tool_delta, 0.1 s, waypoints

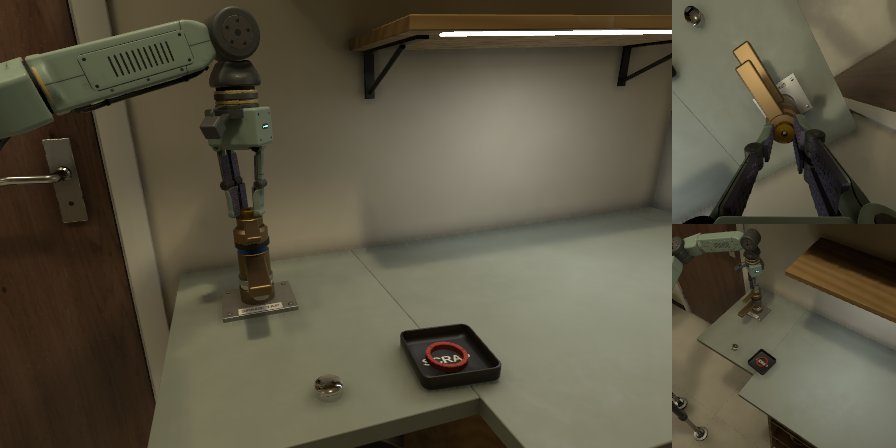R -147 166 632, 0 100 0, -96 0 29, 24. Camera 339, -1 31 95, 100 4 0

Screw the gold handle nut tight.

R501500499500500499510
